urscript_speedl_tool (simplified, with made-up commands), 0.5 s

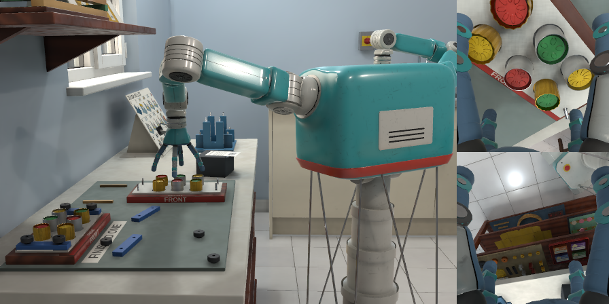R 543 200 1867, 0 100 0, -90 0 -43, 126, tips 0 -73 123, 72 0 123, 0 72 123, -72 0 123. L -161 360 1545, -1 100 1, 5 0 100, 126, tips 0 73 124, 74 0 123, 0 -73 123, -73 0 123. Base. Camera 457, 0 20 98, 100 2 0

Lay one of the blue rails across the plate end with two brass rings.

right: speedl(in_tool([0.000, 0.000, 0.000, 0.00, 0.00, 0.00]), a=5)
right: rq_move(0)
right: set_thumb([0.000, 0.000, 0.000])
right: set_index([0.000, 0.000, 0.000])
right: set_middle([0.000, 0.000, 0.000])
right: set_ring([0.000, 0.000, 0.000])
left: speedl(in_tool([0.012, -0.037, -0.002, 0.00, 0.00, 0.28]), a=5)
left: rq_move(43)
left: set_thumb([0.000, -0.028, -0.001])
left: set_index([-0.030, 0.000, -0.001])
left: set_middle([0.000, 0.031, -0.001])
left: set_ring([0.030, 0.000, -0.001])
set_base([0.000, 0.000, 0.000])
